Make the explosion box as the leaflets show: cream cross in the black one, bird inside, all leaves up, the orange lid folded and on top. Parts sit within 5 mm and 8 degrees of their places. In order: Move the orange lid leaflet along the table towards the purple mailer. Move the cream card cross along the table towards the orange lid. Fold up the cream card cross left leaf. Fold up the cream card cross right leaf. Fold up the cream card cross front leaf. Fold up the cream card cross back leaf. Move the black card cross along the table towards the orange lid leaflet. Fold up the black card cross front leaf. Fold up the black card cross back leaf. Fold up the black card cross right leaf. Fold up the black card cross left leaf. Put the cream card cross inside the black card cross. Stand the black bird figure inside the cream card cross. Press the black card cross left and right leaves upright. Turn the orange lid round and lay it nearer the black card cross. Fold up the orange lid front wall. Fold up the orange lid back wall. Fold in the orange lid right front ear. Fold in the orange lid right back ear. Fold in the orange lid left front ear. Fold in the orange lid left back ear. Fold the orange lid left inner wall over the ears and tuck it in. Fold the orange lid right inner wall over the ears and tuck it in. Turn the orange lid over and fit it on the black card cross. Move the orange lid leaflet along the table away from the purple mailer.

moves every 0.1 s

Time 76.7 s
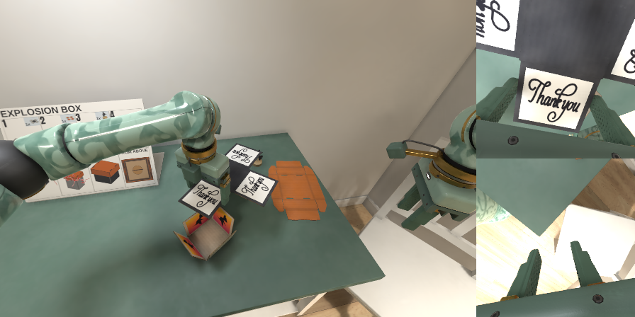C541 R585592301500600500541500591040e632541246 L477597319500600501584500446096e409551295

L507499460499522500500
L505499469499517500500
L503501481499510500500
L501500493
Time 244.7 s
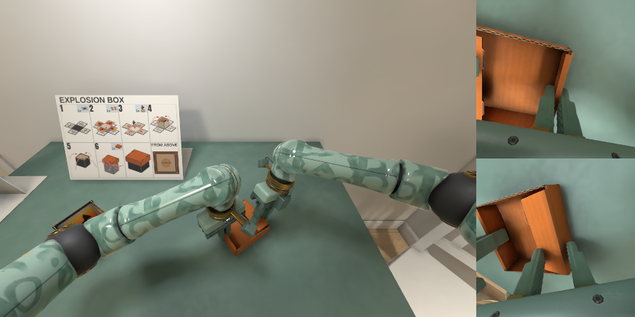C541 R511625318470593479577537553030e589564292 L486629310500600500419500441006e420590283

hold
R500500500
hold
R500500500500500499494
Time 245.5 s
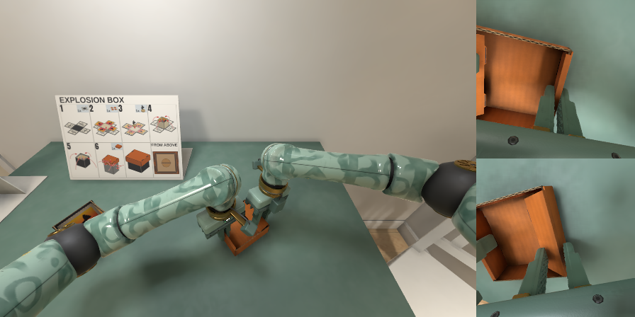C541 R511627318487599491581516556022e585561295 L486629310500600500419500441006e420590283

R499504499509500487500
R499503499507500489500
R498502498504500493500
R498502498
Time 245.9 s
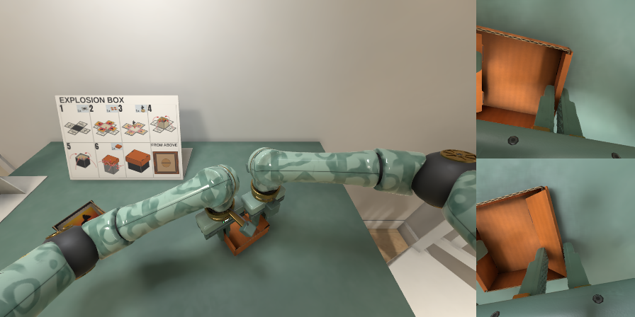C541 R511627319499600499582502557022e580557297 L485629310501600501419502442006e420591282

R498503498501500498503
hold
R498502498
R498502498501500498497
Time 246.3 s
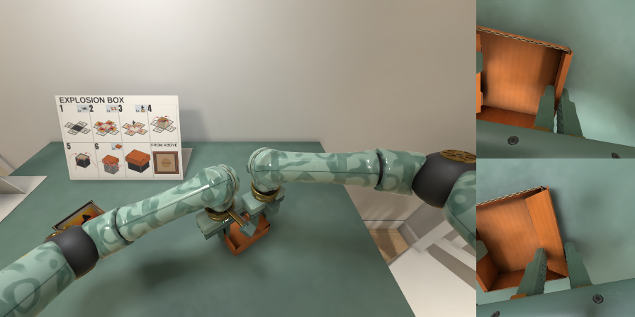C541 R511627319498600499582502557025e580557297 L485629310501600501419501442006e420590282

hold
hold
R500504499501500498490
R503505501501500498490
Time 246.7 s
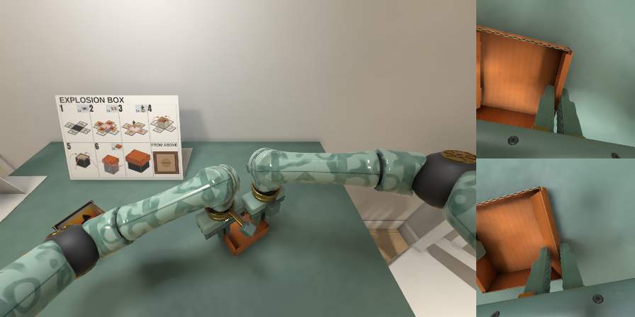C541 R512628319498600499582502557013e580558297 L485629310500600500419501442006e420590282

R502504500501500498493
R501503500501500498487
hold
hold
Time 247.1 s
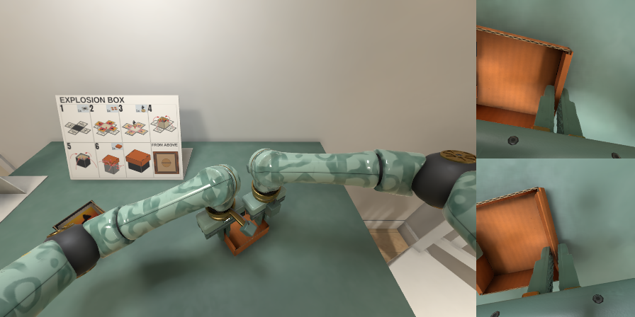C541 R512628319499600500582501557008e580558297 L485629310500600500419500442006e420590283

hold
R500502499499500500500
R500502499496500505500
R501501500492501511500
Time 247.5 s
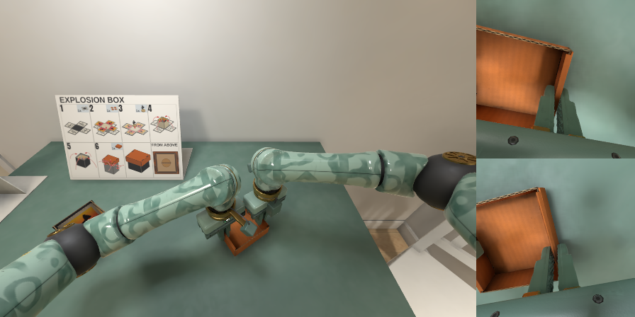C541 R512628319497600498582504557007e581558297 L485629310500600500419500442006e421590283

R501501500490501515500
R501501500492501514500
R500501500499501504500
R500502500505501493500 L500500499
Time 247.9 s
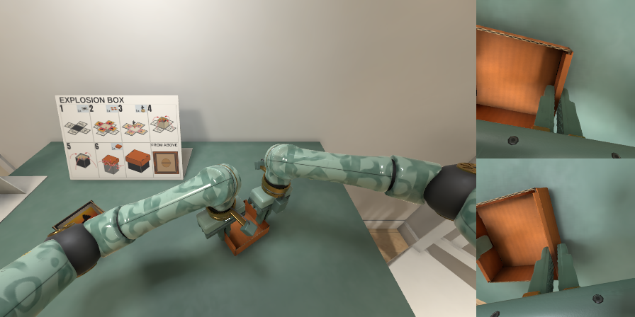C541 R512628319484598490581519556007e586562294 L485629310500600500419500442006e420590283

R499502499509500487500
R499502499509500486500
R499502499505501491500
hold
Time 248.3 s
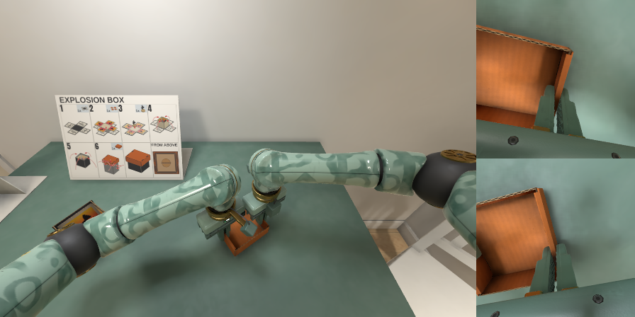C541 R513628319500600500582500557005e580557297 L485629310500600500419500442006e420590283

hold
hold
R498503499505501504506 L501500500500500500516
R498504500511501508500 Le503503498
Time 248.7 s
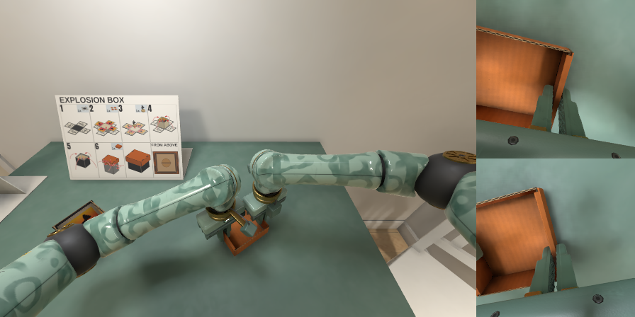C541 R512628319497600504583500556006e581558297 L486629310500600500419500442022e420590283

R498505500515500510500
R499506500515499509500 L500498500
R498506500514499509500 L500492501
R498506501514500509500 L500485501
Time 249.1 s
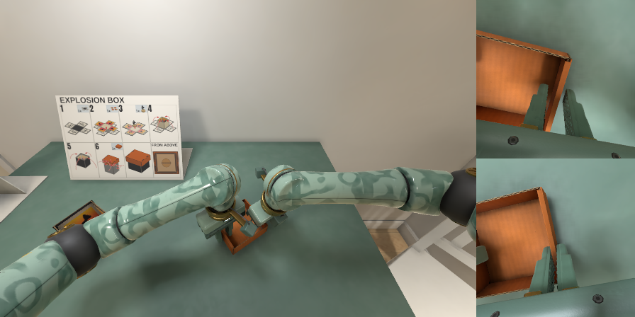C541 R512629320482595525583501556006e590562292 L486627310500600501419501442022e420590283

R499506501514500509500 L500476501
R499506501513500508500 L500472501
R499506500507500505506 L500481500
L500493500
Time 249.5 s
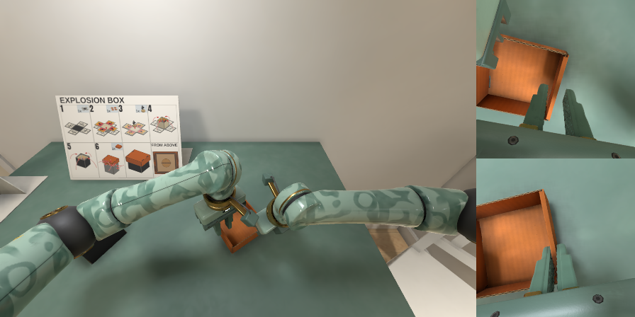C541 R511629321473588539583500556006e595568287 L486619310500600500419500442022e419583288

R500505499500500500500
hold
L500499500
hold
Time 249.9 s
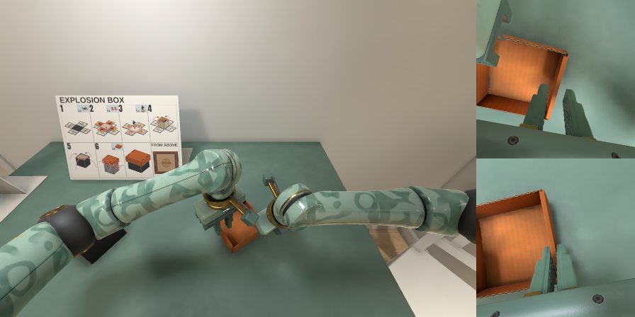C541 R511629321473588539583500556005e596568287 L486618310500600500419500442022e419582288

hold
hold
L505499509495500497478
L511498519490499493500
L518497529486499489500e524504502
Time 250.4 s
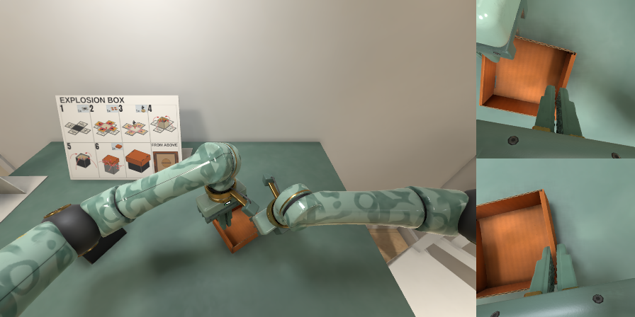C541 R511629321473588539583500556005e596568287 L488618314505600493419500441000e422582289

L522497535485499488500e534500505
L528498534489500491500e542494508
L532500531494500495500
L529507523
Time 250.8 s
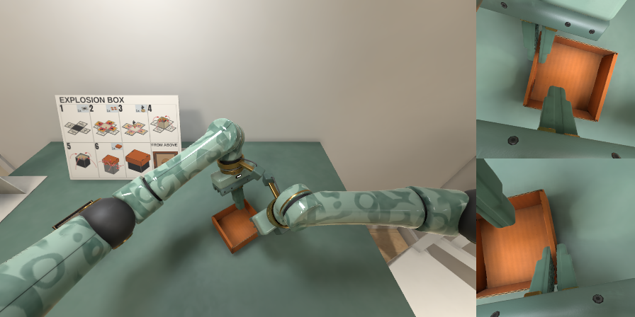C541 R511629321473588539583500556005e596568287 L499617327517596476419499441000e439580291

L520512514
L510512507
L503509503
L500507501
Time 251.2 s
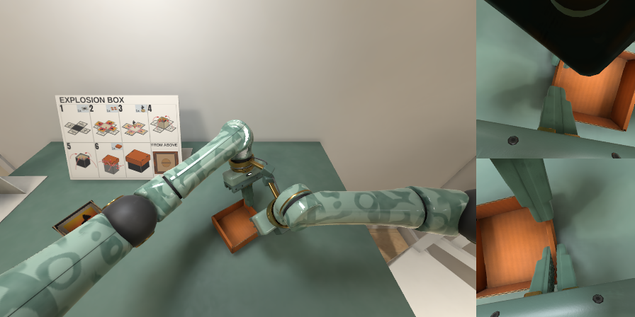C541 R511629321473588539583500556005e596568287 L504621331517595476419500441000e447579291

L499508500
L499510500
L499511500
L500512500
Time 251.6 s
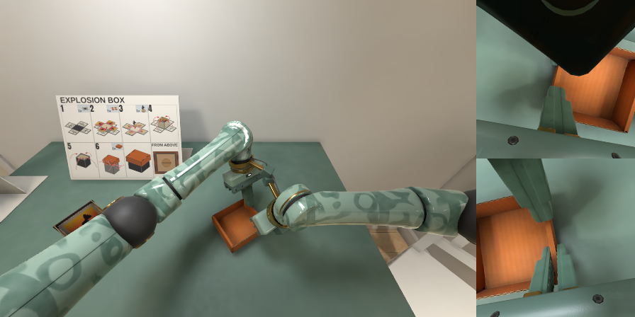C541 R511630321473588539583500556006e596568287 L504622332518596476419500441000e447579291

L500512500
hold
hold
L499512500
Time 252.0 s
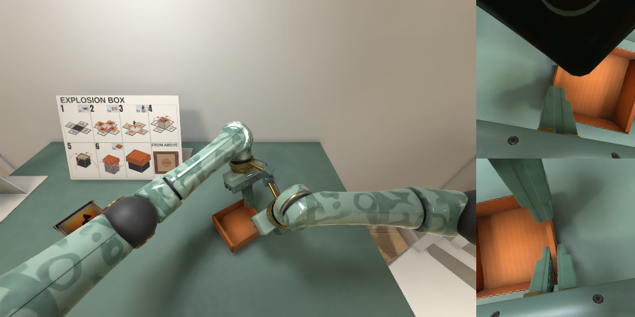C541 R511630321473588539583500556006e596568287 L504622332518596476419500441000e447579291

R500502499499500500520
L499508500
L499503500
L499497500
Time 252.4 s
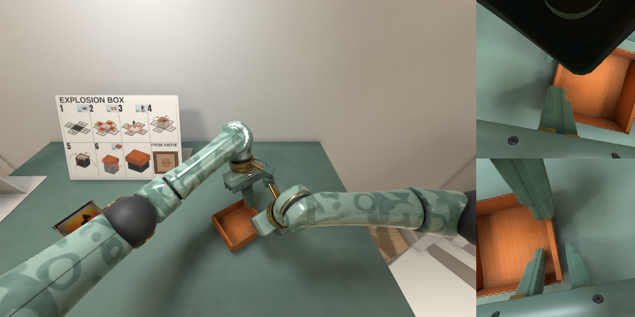C541 R511630321473588539583500556026e596569287 L504622331518596476419500441000e447579291

L499492500
L494487492504500503500
L486486478509500507500
R499499500497500498500 L479489466513500509500
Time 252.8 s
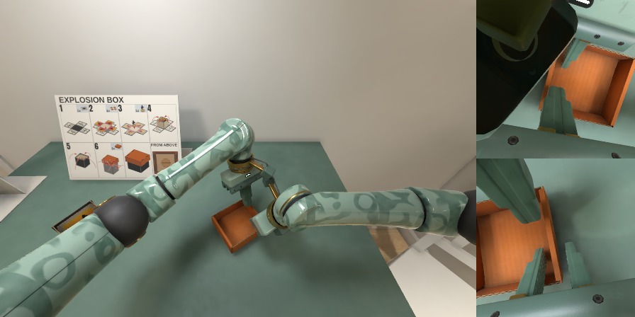C541 R511630320473588539583500556026e596568287 L501617327513598483420500441000e440580291

R498499502493500494500 L475494460515500511500
R498499503488500492500 L470497460512500510500e461500497
R498500504485500490500 L465497463506500506500e460497496
R497500505485500489500 L461495467e457495494
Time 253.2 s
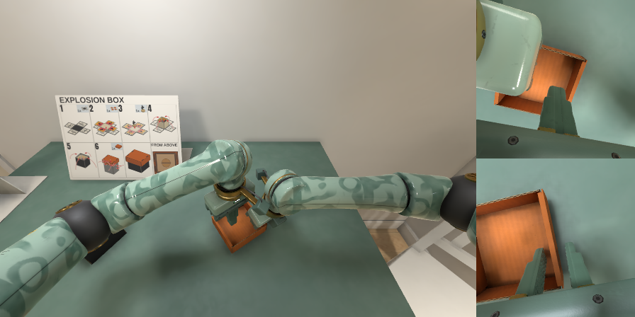C541 R510630322483595524583500556026e589564292 L489616312501600501420501440000e423581289

R495500505485500489500 L459495468e455493492
R496499504485500490500 L462495472499501501500e460493490
R497499503486500491500 L469496477e468494490
R499499502491500494500 L480497485499500501500e480496493
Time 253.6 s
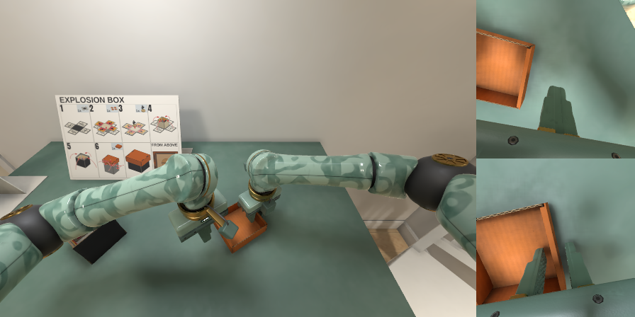C541 R509630324498600503583500556026e577559298 L475614300501600501419501441000e407579285

L491499492
R500500500
R500500499500500500500
hold
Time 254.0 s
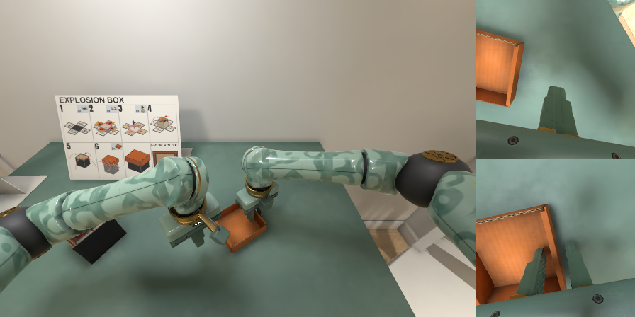C541 R509630324500600500582500557026e574559298 L472613298500600500420500441000e404578284

hold
R500500500
R500500500500500500474
hold
hold
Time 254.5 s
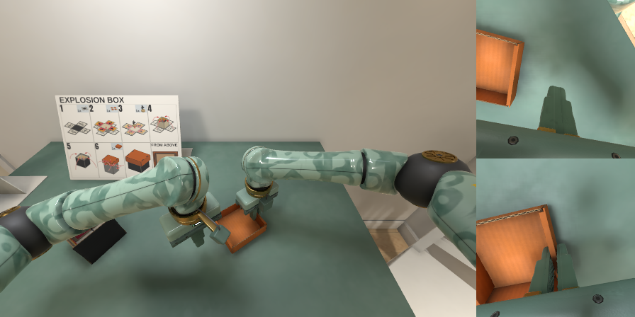C541 R509630324500600500582500557006e574559298 L472613298500600500420500441000e404578284

hold
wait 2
R500492499 L500495503503502492540
R500483499 L499491506506504483540
R500475500 L498486508509506474540
